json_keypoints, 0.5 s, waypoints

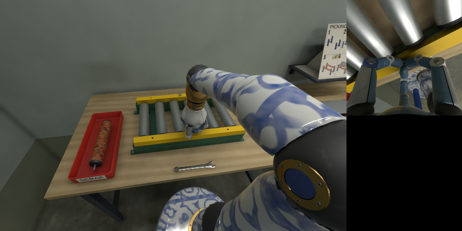R 370 13 99, 0 0 -100, -87 -49 0, 8, tips 0 -12 132, 11 6 132, -10 5 132. Base. Camera 21 139 555, 71 -10 -70, -14 -99 0
{"arm": {"points": [369.6, 12.7, 219.4, 381.5, 19.7, 99.4, 357.5, 6.1, 99.4], "thumb": [0.0, -11.7, 131.9], "index": [10.6, 5.7, 131.8], "middle": [-10.4, 5.4, 131.7]}, "base": [0.0, 0.0, 0.000]}

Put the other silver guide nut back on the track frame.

{"arm": {"points": [370.5, 12.8, 218.2, 382.6, 21.3, 98.1, 356.3, 4.9, 98.3], "thumb": [0.0, -13.8, 132.0], "index": [12.7, 6.9, 131.9], "middle": [-12.5, 6.5, 131.8]}, "base": [0.0, -0.1, 0.000]}
